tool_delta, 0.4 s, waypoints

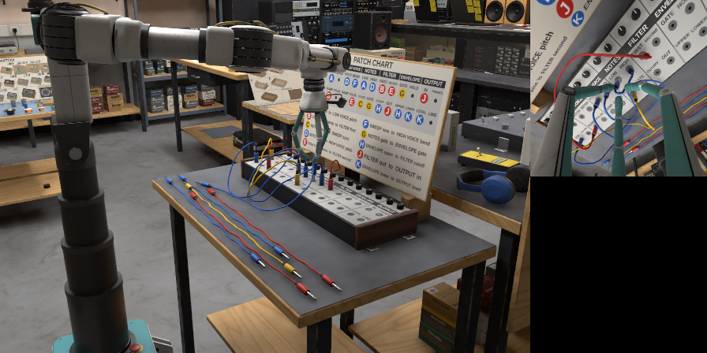R 132 474 1489, 0 100 0, -73 0 -68, 22, tips 0 -17 199, 16 10 199, -14 8 198. Base. Camera 607, -1 34 94, 100 2 0

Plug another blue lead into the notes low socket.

R500500500500500498505t500497501i502499501m497501501 B501500500
